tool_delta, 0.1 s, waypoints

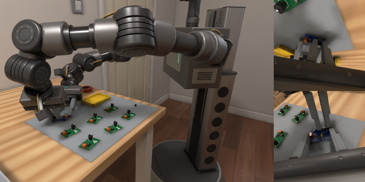R -265 292 542, 6 48 -88, -100 0 -7, 49. L -276 282 511, -7 86 50, -98 3 -18, 11. Camera 306, 0 35 94, 100 -1 0

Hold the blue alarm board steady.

R500500500500500500490 L502501505500499500489
